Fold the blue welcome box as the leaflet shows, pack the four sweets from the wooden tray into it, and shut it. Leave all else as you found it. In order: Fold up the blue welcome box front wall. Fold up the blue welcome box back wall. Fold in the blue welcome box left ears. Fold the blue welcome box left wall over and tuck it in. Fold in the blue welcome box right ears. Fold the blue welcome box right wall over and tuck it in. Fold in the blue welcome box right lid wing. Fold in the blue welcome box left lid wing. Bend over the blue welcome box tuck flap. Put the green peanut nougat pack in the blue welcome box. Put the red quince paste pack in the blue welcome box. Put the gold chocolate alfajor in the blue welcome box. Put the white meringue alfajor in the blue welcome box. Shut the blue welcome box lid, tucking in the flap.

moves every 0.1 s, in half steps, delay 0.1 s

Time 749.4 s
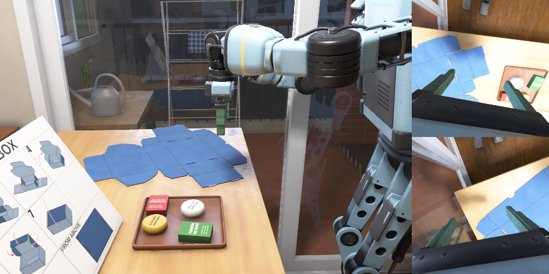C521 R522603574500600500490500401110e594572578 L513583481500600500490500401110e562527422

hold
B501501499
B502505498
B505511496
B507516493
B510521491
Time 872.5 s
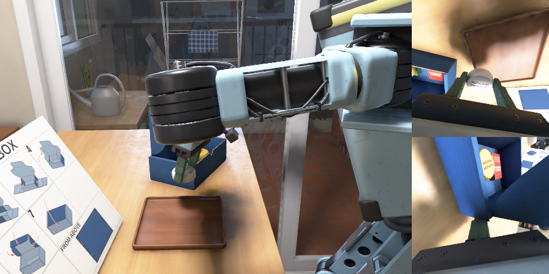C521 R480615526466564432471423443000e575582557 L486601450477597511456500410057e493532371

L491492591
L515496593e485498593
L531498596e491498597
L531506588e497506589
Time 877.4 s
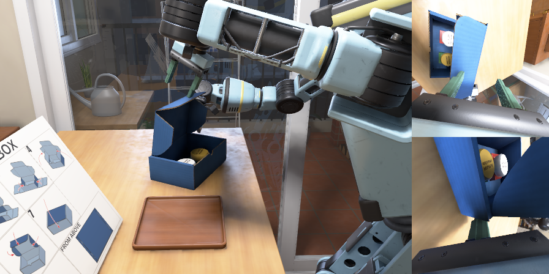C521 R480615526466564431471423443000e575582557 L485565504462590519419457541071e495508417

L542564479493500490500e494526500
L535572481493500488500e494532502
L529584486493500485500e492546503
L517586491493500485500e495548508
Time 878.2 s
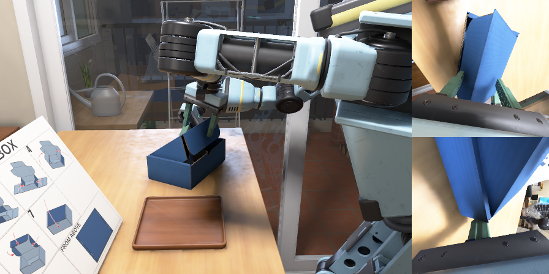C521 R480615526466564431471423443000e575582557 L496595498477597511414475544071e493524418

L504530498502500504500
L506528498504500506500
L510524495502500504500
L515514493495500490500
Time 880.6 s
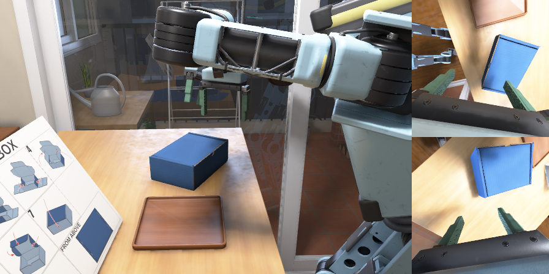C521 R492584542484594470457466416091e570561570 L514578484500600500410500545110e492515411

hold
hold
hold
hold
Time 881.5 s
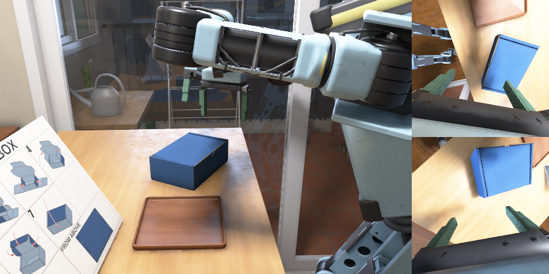C521 R491583542484594469457466416109e570561570 L514578484500600500410500545110e492515411

done
